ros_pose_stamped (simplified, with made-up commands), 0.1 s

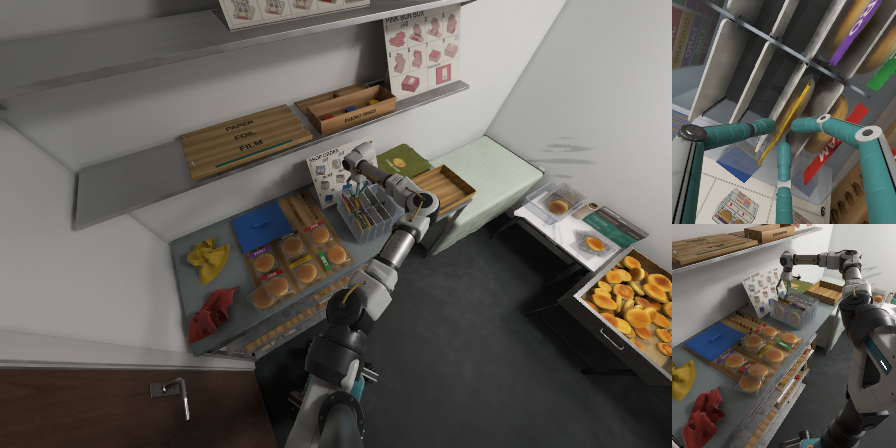R 210 -843 143, 7 -6 -100, 69 72 0, 20, tips 0 -16 200, 14 8 199, -14 9 199. Base. Head -68 56. Camera 15 -80 1053, 21 -51 -84, -93 -37 0
pose: {position: {x: 0.2095, y: -0.8432, z: 0.1430}, orientation: {x: 0.371, y: 0.927, z: -0.015, w: 0.041}}
gripper: {position: 0.0197}
thumb: {thumb_x: 0.0000, thumb_y: -0.0163, thumb_z: 0.1996}
index: {index_x: 0.0138, index_y: 0.0078, index_z: 0.1994}
middle: {middle_x: -0.0143, middle_y: 0.0085, middle_z: 0.1991}
base: {forward: 0.0000, left: 0.0000, turn_left: 0.000}
head: {pan: -1.190, tilt: 0.982}

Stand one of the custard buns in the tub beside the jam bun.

pose: {position: {x: 0.2104, y: -0.8443, z: 0.1315}, orientation: {x: 0.374, y: 0.926, z: -0.015, w: 0.042}}
gripper: {position: 0.0199}
thumb: {thumb_x: 0.0000, thumb_y: -0.0166, thumb_z: 0.1996}
index: {index_x: 0.0139, index_y: 0.0078, index_z: 0.1993}
middle: {middle_x: -0.0143, middle_y: 0.0086, middle_z: 0.1990}
base: {forward: 0.0001, left: 0.0001, turn_left: 0.000}
head: {pan: -1.188, tilt: 0.982}
